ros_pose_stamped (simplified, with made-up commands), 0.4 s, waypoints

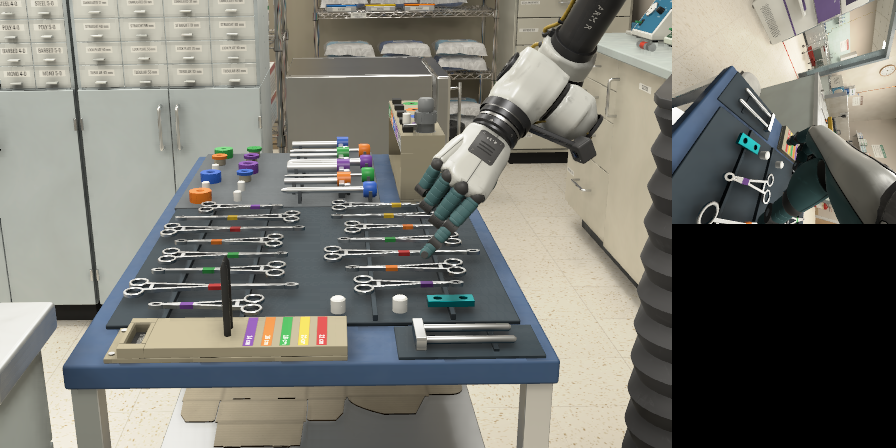R 298 -373 91, 9 -54 -84, 99 17 0, 72, tips 15 -12 123, 16 105 124, 6 44 75, -10 40 66, -21 39 60. Base. Camera 1240 -35 426, -85 -43 -31, -45 89 -1
pose: {position: {x: 0.2976, y: -0.3733, z: 0.0909}, orientation: {x: 0.617, y: 0.734, z: -0.183, w: 0.216}}
gripper: {position: 0.0720}
thumb: {thumb_x: 0.0151, thumb_y: -0.0123, thumb_z: 0.1230}
index: {index_x: 0.0155, index_y: 0.1055, index_z: 0.1238}
middle: {middle_x: 0.0059, middle_y: 0.0439, middle_z: 0.0746}
ring: {ring_x: -0.0099, ring_y: 0.0401, ring_z: 0.0664}
little: {little_x: -0.0211, little_y: 0.0391, little_z: 0.0601}
base: {forward: 0.0000, left: 0.0000, turn_left: 0.000}

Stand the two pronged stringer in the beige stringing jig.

pose: {position: {x: 0.2980, y: -0.3728, z: 0.0907}, orientation: {x: 0.616, y: 0.735, z: -0.181, w: 0.220}}
gripper: {position: 0.0719}
thumb: {thumb_x: 0.0149, thumb_y: -0.0120, thumb_z: 0.1231}
index: {index_x: 0.0157, index_y: 0.1056, index_z: 0.1242}
middle: {middle_x: 0.0059, middle_y: 0.0439, middle_z: 0.0745}
ring: {ring_x: -0.0100, ring_y: 0.0404, ring_z: 0.0664}
little: {little_x: -0.0214, little_y: 0.0393, little_z: 0.0603}
base: {forward: -0.0060, left: -0.0095, turn_left: 0.169}
